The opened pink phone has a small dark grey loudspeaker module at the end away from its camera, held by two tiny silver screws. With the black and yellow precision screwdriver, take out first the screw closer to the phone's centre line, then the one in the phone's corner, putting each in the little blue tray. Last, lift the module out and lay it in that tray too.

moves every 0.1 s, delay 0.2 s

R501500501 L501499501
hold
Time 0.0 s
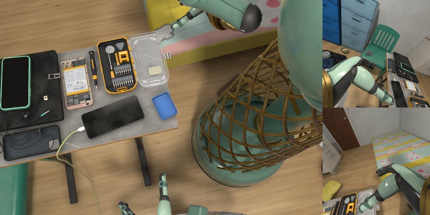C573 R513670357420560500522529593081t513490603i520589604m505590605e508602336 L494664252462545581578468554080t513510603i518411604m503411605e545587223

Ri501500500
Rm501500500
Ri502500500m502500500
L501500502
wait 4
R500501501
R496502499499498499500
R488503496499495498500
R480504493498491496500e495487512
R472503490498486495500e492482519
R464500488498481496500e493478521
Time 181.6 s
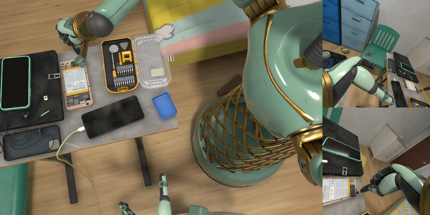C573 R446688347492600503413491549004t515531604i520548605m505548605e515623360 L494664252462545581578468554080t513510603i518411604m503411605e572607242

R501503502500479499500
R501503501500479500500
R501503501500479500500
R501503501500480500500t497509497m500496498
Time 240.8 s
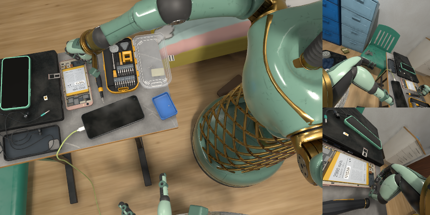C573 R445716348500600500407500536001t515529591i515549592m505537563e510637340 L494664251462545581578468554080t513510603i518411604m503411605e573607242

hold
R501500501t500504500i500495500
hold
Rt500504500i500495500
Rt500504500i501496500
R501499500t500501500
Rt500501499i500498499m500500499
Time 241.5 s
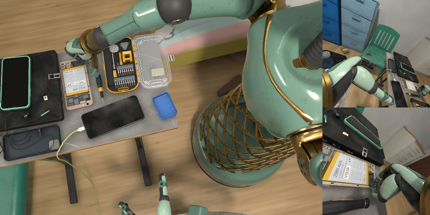C573 R445715348500600500407500536000t515533591i516544592m505537563e510637340 L494664252462545581578468554080t513510603i518411604m503411605e573607242

R501500501t500503497i500497497m500500497
hold
Rt501503498i501497498m500500497
Rt501503499m500500497
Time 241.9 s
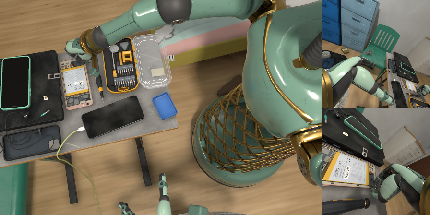C573 R445715348500600500407500536000t514533590i516543591m505537560e510637340 L494664252462545581578468554080t513510603i518411604m503411605e573607242

hold
Rt500503499i500497499m500500498
hold
hold
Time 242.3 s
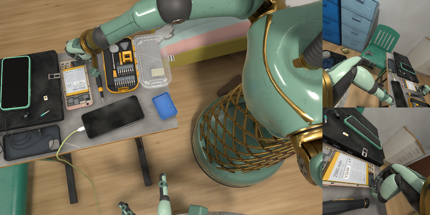C573 R445715348500600500407500536000t515533590i516543592m505537558e510637340 L494664252462545581578468554080t513510603i518411604m503411605e573607242

R501499501
R501498501
R501497500
R502496500
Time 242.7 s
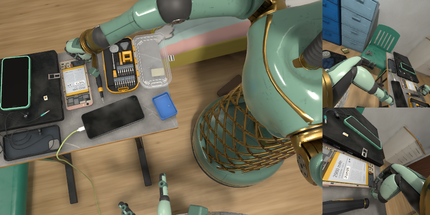C573 R445715348500600500407500536000t514533591i516543592m505537557e510636340 L494664252462545581578468554080t513510603i518411604m503411605e573607242

R502494501
R501493501
R501492500
R501492500
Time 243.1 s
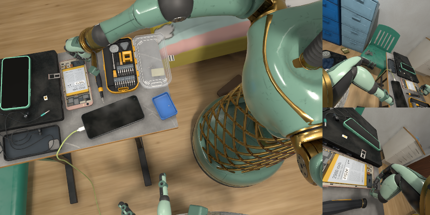C573 R445712348500600500407500536000t514533591i516543592m505537557e511635340 L494664252462545581578468554080t513510603i518411604m503411605e573607242

R501495501
hold
hold
hold
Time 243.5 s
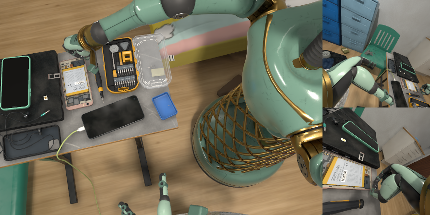C573 R445710348500600500407500536000t514533591i516543592m505537557e511633341 L494664252462545581578468554080t513510603i518411604m503411605e573607242

Re497502505
Re497501509
Re497500511
Re496500513
Re496501514
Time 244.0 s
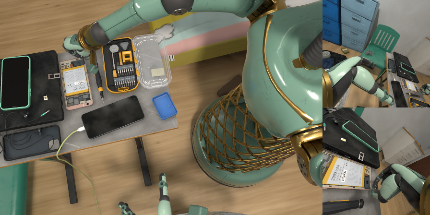C573 R445710348500600501407500536000t514533591i516543592m505537557e511632343 L494664252462545581578468554080t513510603i518411604m503411605e573607242

Re496502516
Re496503518
R502496500e498500517
R505487498500501500500e502493511
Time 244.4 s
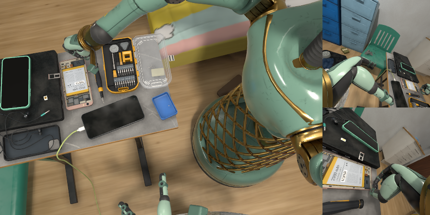C573 R445710348500600501407500537000t514533591i516543592m505537557e510632350 L494664252462545581578468554080t513510603i518411604m503411605e573607242

R513482494499503500500
R526487486499507499500
R537494479499510498500
R542498477499512498500
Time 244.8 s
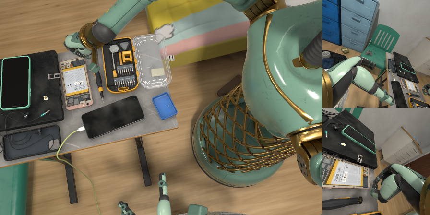C573 R451704344500600499409500542000t514533591i516543592m505537557e513625349 L494663252462545581578468554080t513510603i518411604m503411605e573606242

R544500477499513498500i501497498e518489476
R544501477499513498500t501504498e518491479
R544502477498513498500i501496498m500500499e516493482
R544502477498513498500t501505498e511495491
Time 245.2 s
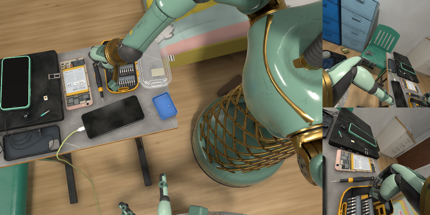C573 R469704334501600498419502558000t515533591i516543592m505537557e523619338 L494664251462545581578468554080t513510603i518411604m503411605e573607242

R544501477499513497500i500496497m500500498e505497498
R543501476499512497500e503499497
R543501476498512498500e504500493
R544501476498513498500e504502492
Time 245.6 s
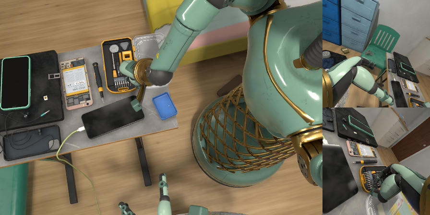C573 R488704323503600496431505572000t515533591i516543592m505537555e528616334 L494663252462545581578468554080t513510603i518411604m503411605e572607242

R540502478498512497500e502505491
R532507483499509497500e496509492
R523513489499506498500e489513494
R512517495499503499500t500504498i501496498e486515496
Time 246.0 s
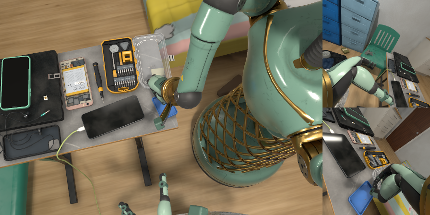C573 R504705313504600494444507583000t515533591i516543592m505537555e529618330 L494663251462545581578468554080t513510603i518411604m503411605e572607242

R504515499t500503498i501497498e487514497
R501508500m500500501
hold
Rm500500502
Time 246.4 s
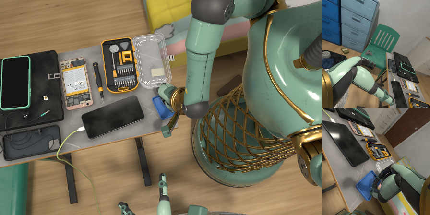C573 R507711312504600493447508584000t515533591i516544592m505537555e525623329 L494664252462545581578468554080t513510603i518411604m503411605e572606242

hold
R501502501
R501507501499501499500
R501510501
R501509502500500500500
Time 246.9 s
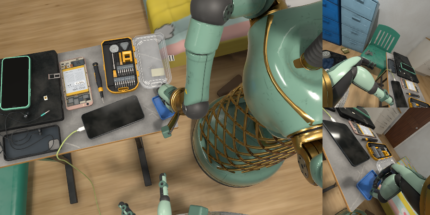C573 R507712312504600493447509584000t515533591i516544592m505537557e525623328 L494664251462545581578468554080t513510603i518411604m503411605e572607242

R501507501t500502499i500498499
Rt500501500i500499500
Rt500499500i500501500
Rt500495500i500506500m500500501
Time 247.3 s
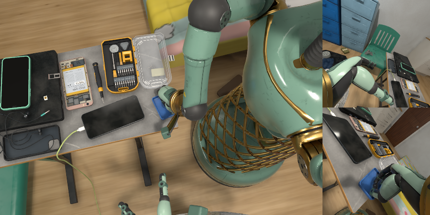C573 R507715312505600492447509584000t515533591i516544592m505537557e524625327 L494664251462545581578468554080t513510603i518411604m503411605e572606242

Rt500496500i499506500m500500503
Rm500500504
Rm500500504
hold
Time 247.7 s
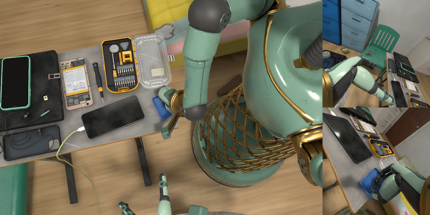C573 R507715312505600492447509584000t514530591i516549592m505537559e524625327 L494664251462545581578468554080t513510603i518411604m503411605e572606242

hold
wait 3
R500500502
hold
hold
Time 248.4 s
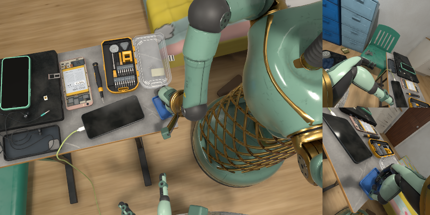C573 R507715312505600492447509584001t514529591i515550592m505537562e524625327 L494664251462545581578468554080t513510603i518411604m503411605e572606242

R500496501
R501492501
R501488501
R501484501
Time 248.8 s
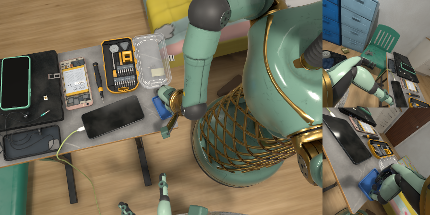C573 R507713312505600492447509584001t514529591i515550592m505537562e525624328 L494664251462545581578468554080t513510603i518411604m503411605e572606242

R501482501
R501482501e500493510
R500484500
R500489501
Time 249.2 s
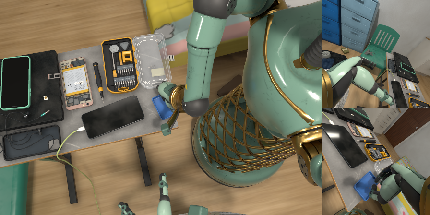C573 R507706312505600492447509584001t514529591i515550592m505537562e526619332 L494664251462545581578468554080t513510603i518411604m503411605e572607242

R501495501
hold
hold
hold
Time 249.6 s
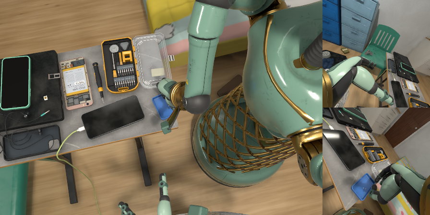C573 R507703312505600492447509584001t514529591i515550592m505537562e527618333 L494664251462545581578468554080t513510603i518411604m503411605e572607242

R491499506501497501500t500492500i499508500
R480497512503493502500t499488499i498513499
R470496518504490504500t499488500
R463496522504487506500
R459495524505485506500e491501515
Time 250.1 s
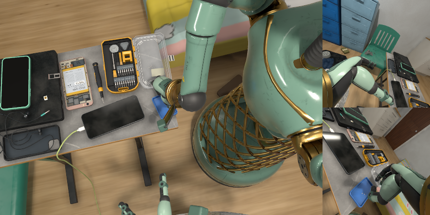C573 R501702315504600496441506581014t514521590i514559592m505537562e525617336 L494664251462545581578468554080t513510603i518411604m503411605e572607242

R457494525506485506500e490502517
R457495525505484506500
R458496524505483506500
R462498522504483505500
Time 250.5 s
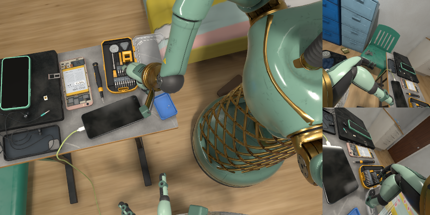C573 R482700326496600503425495566021t513516591i514563591m505537562e522617344 L494664252462545581578468554080t513510603i518411604m503411605e572607242

R467500519502482503500
R472502516501482501500
R477504514500482500500
R480505512500482499500
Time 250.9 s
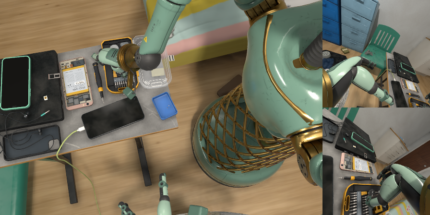C573 R466699335490599506410489543021t513516591i514563591m505537562e519619351 L494664251462545581578468554080t513510603i518411604m503411605e573607242

R481505511500482499500
R481505511499482499500
R481504511499482498500e491512520
R482505511500482498500e491513514
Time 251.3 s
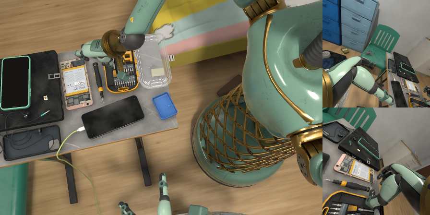C573 R456701340491600503402491517021t513516591i514563591m505537562e516622360 L494664252462545581578468554080t513510603i518411604m503411605e573607242

R482505511500483498500e492513507
R483505509499484499500e491517510
R484506508499485500500e490524522
R489512507500490500500e491526521
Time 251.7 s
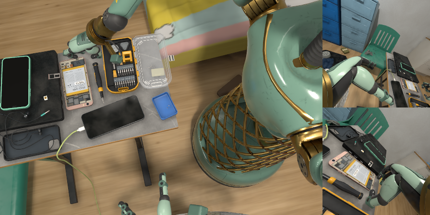C573 R448704344495600500401495490021t513516591i514563591m505537562e512628366 L494664252462545581578468554080t513510603i518411604m503411605e573607242

R495518505500494500500
R499518502
R501516500
R502510499
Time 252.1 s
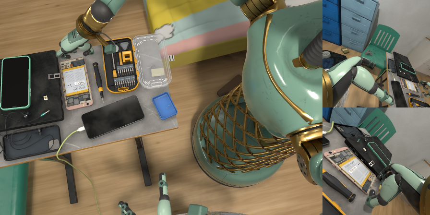C573 R443710347495600499403495477021t513516591i514563591m505537562e509636371 L494663252462545581578468554080t513510603i518411604m503411605e573607242

hold
hold
hold
hold
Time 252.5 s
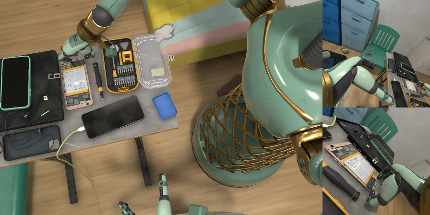C573 R443713347495600499403495477021t513516591i514563591m505537562e508637370 L494663252462545581578468554080t513510603i518411604m503411605e573607242

hold
R503500499
hold
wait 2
R503502500
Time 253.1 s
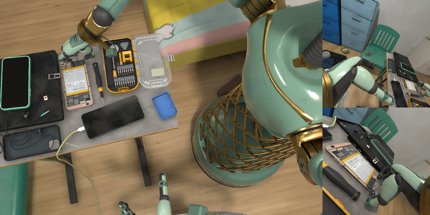C573 R443713347495600499403495477021t513516591i514563591m505537562e508637369 L494663252462545581578468554080t513510603i518411604m503411605e573607242

R503504500
R503504500
R502504500
R502504500
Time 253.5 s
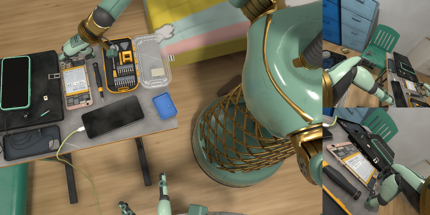C573 R443714347495600499403495477021t513516591i514563591m505537562e508637368 L494663252462545581578468554080t513510603i518411604m503411605e573607242

R502504500
R503504500
R503503499
hold
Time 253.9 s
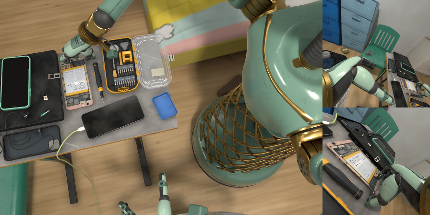C573 R443716347495600499403495477021t513516591i514563591m505537562e507638366 L494663252462545581578468554080t513510603i518411604m503411605e573607242

R502502500i500500501
hold
R503502500
hold
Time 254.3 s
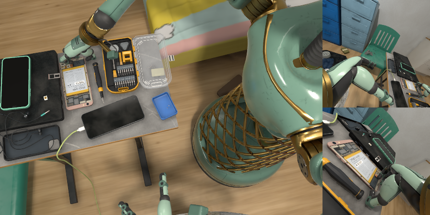C573 R443716347495600499403495477021t513516591i514562591m505537562e507638366 L494663252462545581578468554080t513510603i518411604m503411605e573607242

hold
Rt500503500i500497501
Ri500498500
Rt501505499i501495499m500500497
Ri500497499
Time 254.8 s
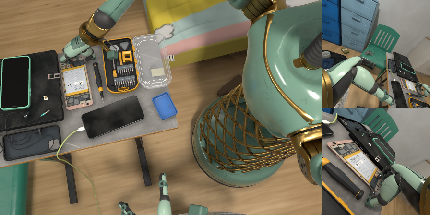C573 R443716347495600499403495477019t513517591i514561592m505537562e507638366 L494664252462545581578468554080t513510603i518411604m503411605e572607242

Rt500503499i500496499
Rm500500497
hold
Rm500500497
hold
